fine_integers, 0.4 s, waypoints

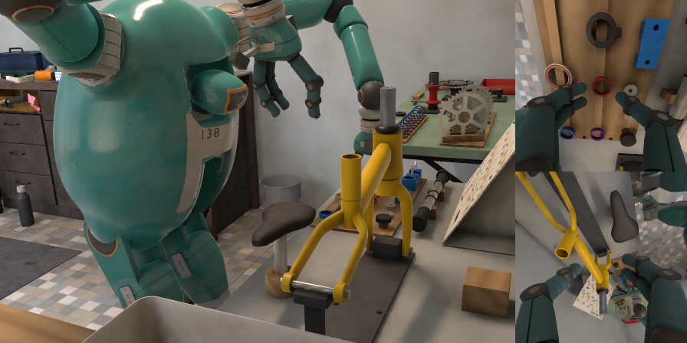R 384 -146 361, 12 33 -94, -94 34 0, 58, tips 0 -38 145, 12 37 147, -12 37 147. L 352 366 55, -2 -1 -100, 100 2 -2, 41, tips 0 29 145, 12 -28 146, -12 -28 146. Base. Camera 743 -920 522, -47 83 -30, 88 47 -6
38421,-14567,36133,-16305,23157,2974,5816,0,-3804,14542,1151,3735,14686,-1151,3708,14673,35210,36619,5466,-21971,-22374,369,4058,0,2944,14518,1151,-2828,14627,-1151,-2822,14615,0,0,0

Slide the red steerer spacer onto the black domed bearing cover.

38421,-14567,36134,-16306,23161,2974,5755,0,-3739,14538,1152,3737,14696,-1152,3745,14677,35368,36595,3884,-21969,-22375,369,4063,0,2928,14508,1151,-2861,14645,-1152,-2862,14632,-7,16,0
